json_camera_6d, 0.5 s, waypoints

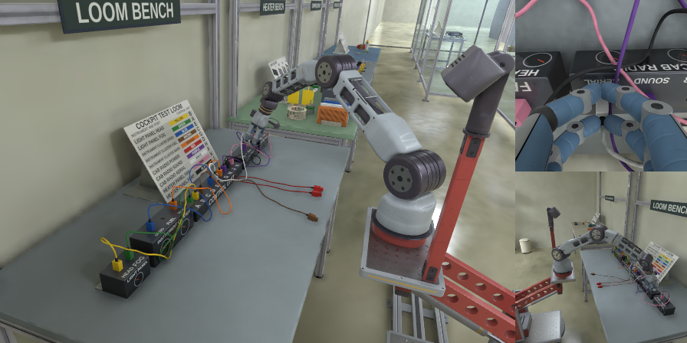R -28 -146 1649, -38 77 51, -33 40 -85, 0, tips 18 -5 147, 18 5 148, -18 10 146, -18 -8 146. Base. Camera 679, 4 -90 -44
{"arm": {"position": [-0.028, -0.146, 1.649], "rotation": [0.863, 0.495, -0.098, -0.328, 0.403, -0.854], "gripper": 0.000, "thumb": [0.018, -0.005, 0.147], "index": [0.018, 0.005, 0.148], "middle": [-0.018, 0.010, 0.146], "ring": [-0.018, -0.008, 0.146]}, "base": [0.000, 0.000, 0.000]}

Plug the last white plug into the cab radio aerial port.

{"arm": {"position": [-0.028, -0.147, 1.647], "rotation": [0.870, 0.480, -0.109, -0.329, 0.401, -0.855], "gripper": 0.000, "thumb": [0.018, -0.007, 0.145], "index": [0.018, 0.004, 0.145], "middle": [-0.018, 0.006, 0.144], "ring": [-0.018, -0.006, 0.144]}, "base": [0.000, 0.000, 0.000]}
